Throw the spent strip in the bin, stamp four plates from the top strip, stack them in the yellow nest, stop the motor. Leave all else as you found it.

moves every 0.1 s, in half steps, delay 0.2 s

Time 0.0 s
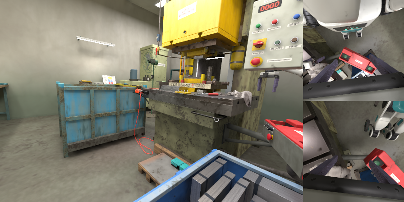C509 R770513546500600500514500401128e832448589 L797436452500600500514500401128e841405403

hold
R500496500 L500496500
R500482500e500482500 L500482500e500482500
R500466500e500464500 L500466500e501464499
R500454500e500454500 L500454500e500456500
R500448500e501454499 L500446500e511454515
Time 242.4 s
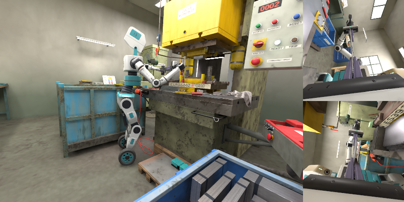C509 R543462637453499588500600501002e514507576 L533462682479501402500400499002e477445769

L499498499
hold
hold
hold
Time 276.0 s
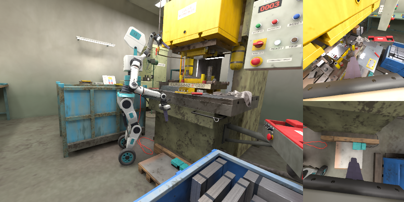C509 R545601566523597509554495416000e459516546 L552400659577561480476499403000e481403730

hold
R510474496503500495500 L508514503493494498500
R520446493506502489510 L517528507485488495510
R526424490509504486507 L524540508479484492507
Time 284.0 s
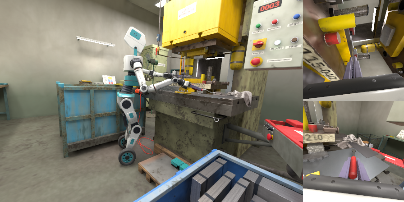C509 R619514556595530506506500400023e486521563 L613482667599500512500400500002e502475720

R485416573502484490500
R485418576503484492500
R487420579503482492500
R491422580502480490500e531488507
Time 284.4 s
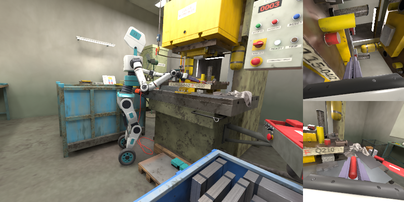C509 R615494568596524516517500401023e488519560 L613482667599500512500400500002e502475720

R495428585502476490500
R499432592502474493500
R506440597503470495500
R513448598503466495500
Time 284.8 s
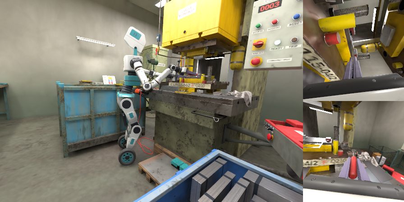C509 R613478585593518531531500405023e494516561 L613482667599500512500400500002e502475720

R520462597502464496500e556464517
R525470596501464499500e558464526
R530480597500464500500e559462533
R534488598500466500500e559458541
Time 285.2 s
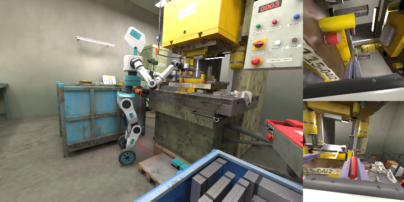C509 R615466607584515553553500415023e506509563 L613482667599500512500400500002e502475720

R541496600501470499500e555460553
R544506600501472499500e552460561
R547514595500478500500e546458563
R550520592500482500500e540454566
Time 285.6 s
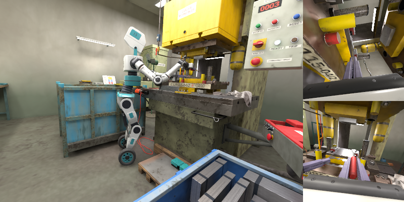C509 R623463628567515573573500432023e519500571 L613482667599500512500400500002e502475720

R550528589500486500500e535454568
R549532582500490500500
R541528563500496500500
R529520544500498500500
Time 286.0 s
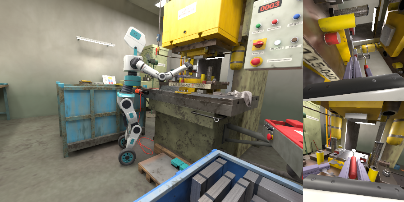C509 R633467648555515582583500444023e529489586 L613482667599500512500400500002e502475720

R514512522
R505504506
hold
R500500500
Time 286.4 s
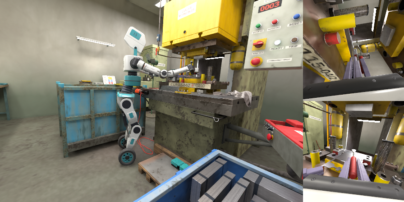C509 R640471659552515584585500447023e532481594 L613482667599500512500400500002e502475720

hold
hold
R504512510
R509522519501498499500
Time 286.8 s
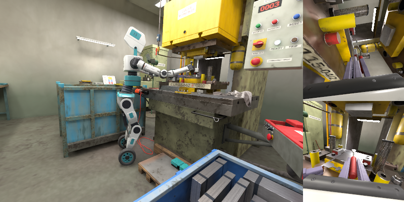C509 R640472658553515584585500447023e532481594 L613482667599500512500400500002e502475720

R512524519
R511522515
R505520509
R501514504
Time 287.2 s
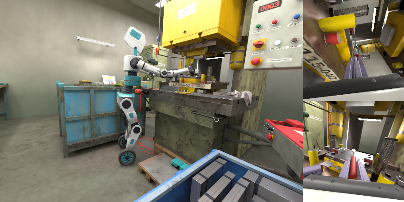C509 R641475661552514584585500448023e533479596 L613482667599500512500400500002e502475720

R500508500
R500500500
R500480500
R497454497
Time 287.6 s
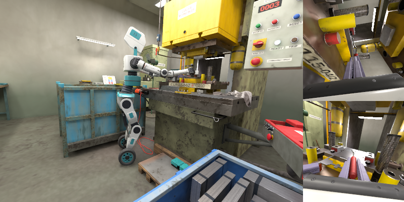C509 R642478663552515584585500447023e533479597 L613482667599500512500400500002e502475720

R488434487503502497500
R475438472503504497500
R456454454503506497500e480558456
R442464439503508497500e470568446
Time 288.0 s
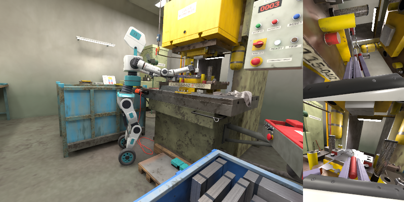C509 R641471662553515584585500447023e533478596 L613482667599500512500400500002e502475720

R434474430504506499500e464564439
R430480425504504499500e464552436
R433490420e462542437
R436496417501498499500e462532440
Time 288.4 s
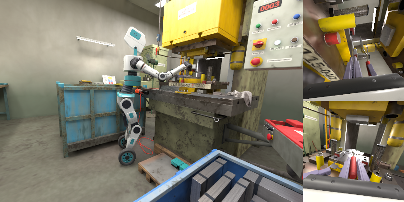C509 R630463649558514580581500442023e527492584 L613482667599500512500400500002e502475720

R439502417501494499500e462526443
R441506416e461524444
R442506415501496499500e458522444
R439506415501496499500e458518447
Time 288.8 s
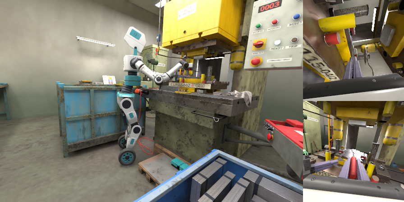C509 R616462632557514581582500442023e519499570 L613482667599500512500400500002e502474720

R441510416501494499500e454516452
R442514415e453516456
R444520416501496499500e451518463
R445528418e448520469
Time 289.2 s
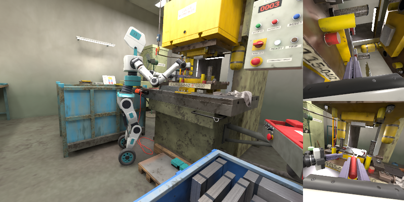C509 R602464614555514583583500445023e509504559 L613482667599500512500400500002e502475720

R448538418501498499500e448522475
R449544419501498499500e449522482
R452552425e450522489
R454558428501498499500e451522493
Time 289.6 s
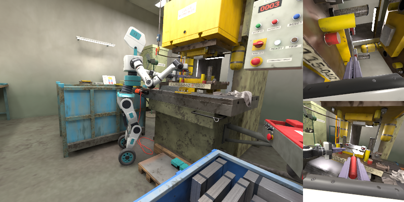C509 R590471596553514584585500447023e497508551 L613482667599500512500400500002e502475720

R457564431e453522496
R460568431e456520496
R461570433e458516498
R461572436e462514499
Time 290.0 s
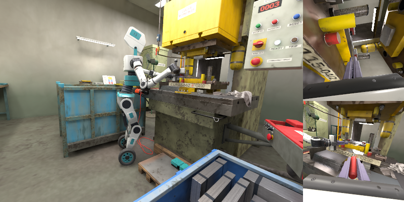C509 R580483580552514584585500448023e486513549 L613482667599500512500400500002e502475720

R463576444e467512502
R470578454e471512504
R480568472e480510507
R488552487e487510506
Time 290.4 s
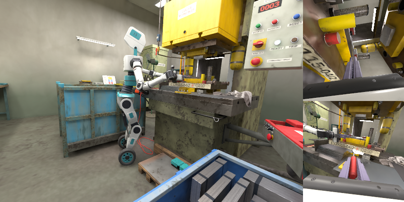C509 R572499567552514584585500448023e478516549 L613482667599500512500400500002e502475720

R495526494e494506505
R497508497
hold
hold
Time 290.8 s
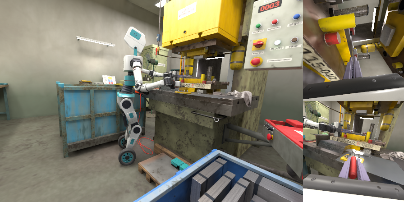C509 R568511563552514584585500448023e475518550 L613482667599500512500400500002e502475720

hold
hold
hold
hold
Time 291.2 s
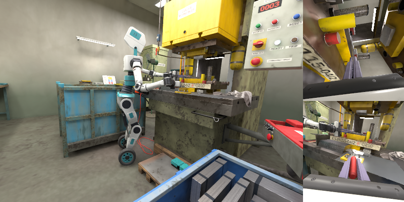C509 R568511563552514584585500448023e475518550 L613482667599500512500400500002e502475720

hold
hold
hold
hold
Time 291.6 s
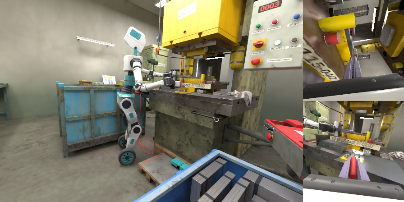C509 R568511563552514584585500448023e475518550 L613482667599500512500400500002e502475720

hold
hold
hold
hold
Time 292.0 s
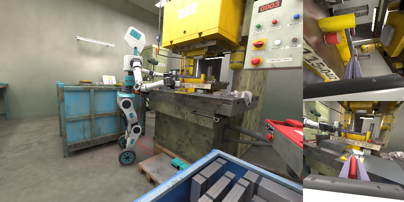C509 R568511563552514584585500448023e475518550 L613482667599500512500400500002e502475720

hold
hold
hold
hold
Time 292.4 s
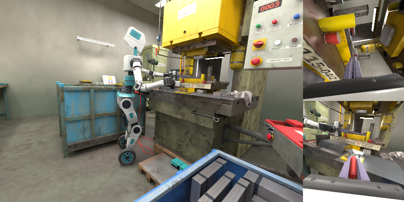C509 R568511563552514584585500448023e475518550 L613482667599500512500400500002e502475720

hold
hold
hold
hold
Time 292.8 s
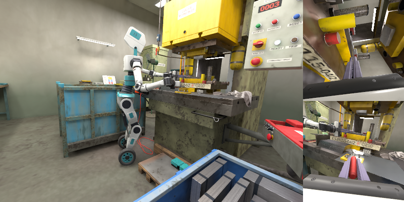C509 R568511563552514584585500448023e475518550 L613482667599500512500400500002e502475720

hold
hold
hold
L497504500503502497500
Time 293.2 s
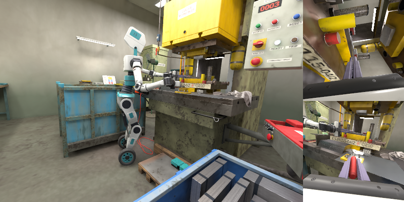C509 R568511563552514584585500448023e475518550 L613482667599500512500400500002e502475720

L496508498505502493500
L496508498505502493500
L500506500504502496500
L514502512
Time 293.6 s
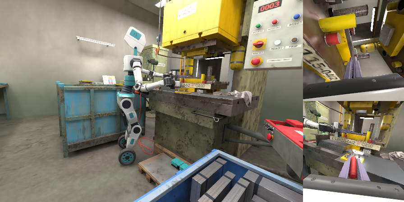C509 R568511563552514584585500448023e475518550 L613483667599497511497400498002e502476720

L528498526500502500500
R501500501 L535496533500502503500
L532494530498500504500
L526494525500498506500
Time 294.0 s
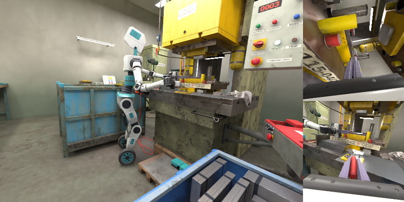C509 R568510563552514584585500448023e475518550 L615483669599495510495400496002e502476721

L522494521500498506500
L519494521503498506500
L519494518503498506500
L515496508500498503500
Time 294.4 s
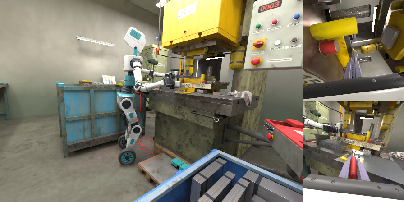C509 R568511563552514584585500448023e475518550 L621482675600499510499400498002e502474722

L512502495499498499500
L509504486
L508502485499502499500
L504502496
